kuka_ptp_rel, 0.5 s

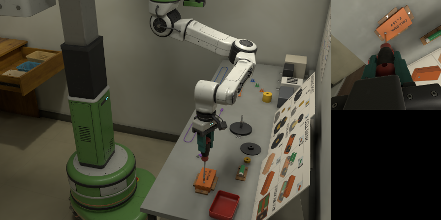R joints 10 78 94 90 -77 -86 109, 600 -420 205, 3 -2 -100, 50 87 0, 31. Torso joints 533. Base. Camera 774 -1530 1008, -24 83 -50, 96 28 -1

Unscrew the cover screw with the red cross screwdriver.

PTP_REL {A1 0.44, A2 -1.93, A3 -1.10, A4 -0.68, A5 2.13, A6 -1.80, A7 -26.60}
GRIP(21.7)
